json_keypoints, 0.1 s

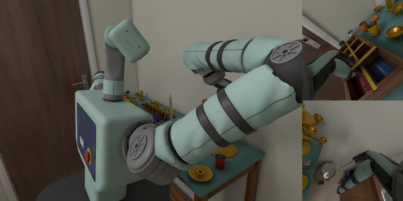R 360 -195 335, 0 -1 -100, 82 -57 1, 81, tips 13 -10 103, 18 89 104, 3 90 105. L 361 826 50, 3 6 -100, -1 -100 -6, 4, tips 13 -31 104, 18 -48 105, 3 -48 105. Base. Camera -128 -545 580, 48 81 -33, 85 -52 -6
{"right": {"points": [359.1, -193.9, 454.7, 318.4, -165.6, 334.4, 400.7, -223.4, 335.0], "thumb": [12.6, -10.3, 103.3], "index": [17.8, 89.0, 104.3], "middle": [3.4, 89.6, 105.3]}, "left": {"points": [357.8, 819.9, 170.1, 360.8, 814.4, 49.6, 361.1, 838.6, 51.0], "thumb": [12.8, -31.4, 104.2], "index": [18.3, -48.2, 105.0], "middle": [3.0, -48.5, 105.0]}, "base": [0.0, 0.0, 0.000]}

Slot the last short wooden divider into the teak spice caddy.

{"right": {"points": [359.1, -193.9, 454.7, 318.3, -165.6, 334.4, 400.7, -223.4, 335.0]}, "left": {"points": [357.9, 820.0, 165.3, 361.0, 816.6, 45.0, 361.2, 836.6, 46.1], "thumb": [13.7, -43.8, 99.8], "index": [17.5, -40.4, 102.1], "middle": [3.5, -44.1, 103.2]}}
